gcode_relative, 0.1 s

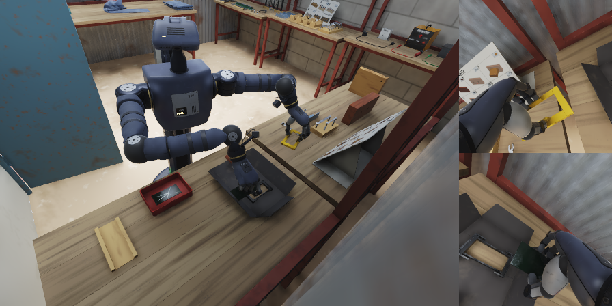R 594 72 91, 0 0 -100, 98 19 0, 29, tips 16 17 107, 17 77 108, 6 45 63, -10 42 56, -22 41 51. L 459 382 154, 0 0 -100, -87 -49 0, 42, tips 15 -19 125, 21 -76 126, 3 -76 125, -12 -69 122, -27 -72 109. Base. Camera 1007 -265 771, -62 37 -69, 44 89 8

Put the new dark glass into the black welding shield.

T1 G91 G1 X-3.5 Y12.5 Z-7.8 A0.2 B0.0 C0.3 S13.3
T2 G91 G1 X0.0 Y0.0 Z0.0 A0.0 B0.0 C0.0 S27.0
